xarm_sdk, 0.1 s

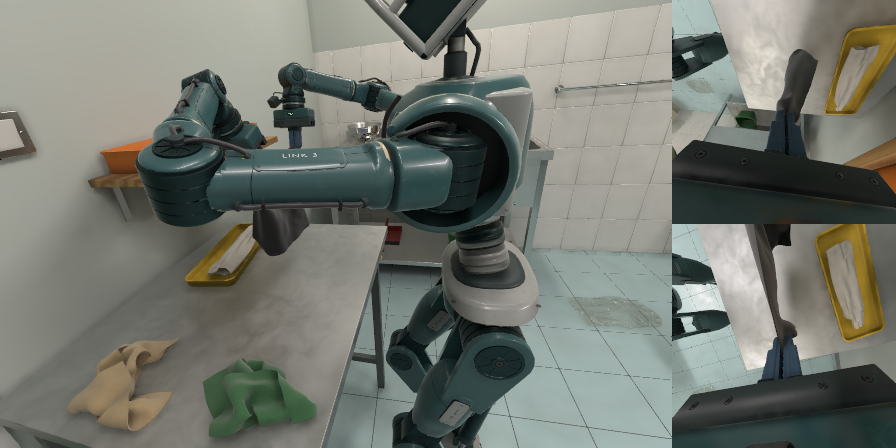R 447 -207 1141, 1 22 -98, 100 -1 1, 2. L 449 20 1146, -7 -45 -89, 99 -17 1, 2. Base. Camera 64 645 1330, 29 -86 -42, -96 -27 -10
right.set_servo_cartesian([446.9, -206.8, 1140.8, 179.5, -12.5, 89.5])
right.set_gripper_position(15)
left.set_servo_cartesian([449.3, 19.8, 1145.8, 179.7, 27.4, 80.0])
left.set_gripper_position(14)
base.move(0.0, 0.0, 0.0)

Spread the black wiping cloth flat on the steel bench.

right.set_servo_cartesian([446.8, -206.8, 1140.6, 179.5, -12.6, 89.5])
right.set_gripper_position(0)
left.set_servo_cartesian([449.4, 20.5, 1145.5, 179.7, 27.2, 80.0])
left.set_gripper_position(5)
base.move(-0.1, 0.0, 0.0)
